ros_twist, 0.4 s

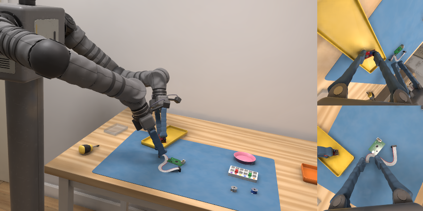R 618 -105 46, 44 24 -86, 47 -88 0, 30. L 596 66 30, 23 -44 -87, 40 -77 49, 26. Camera 759 -1159 548, -15 94 -30, 98 18 10

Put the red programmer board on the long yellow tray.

right_twist: {linear: {x: -0.012, y: -0.089, z: 0.093}, angular: {x: 0.00, y: 0.00, z: 0.00}}
right_gripper: {position: 0.030}
left_twist: {linear: {x: -0.007, y: 0.019, z: 0.017}, angular: {x: 0.09, y: 0.05, z: 0.00}}
left_gripper: {position: 0.026}
